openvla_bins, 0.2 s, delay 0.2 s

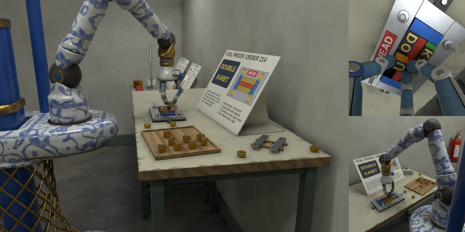R -30 -64 1352, 1 97 26, -99 5 -14, 14, tips 0 -29 146, 7 4 146, -7 4 147. Base. Camera 359, -2 -96 -26

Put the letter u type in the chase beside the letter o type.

129 132 129 128 127 130 1 128 128 128 128 128 128 128 128 128 128 128 128
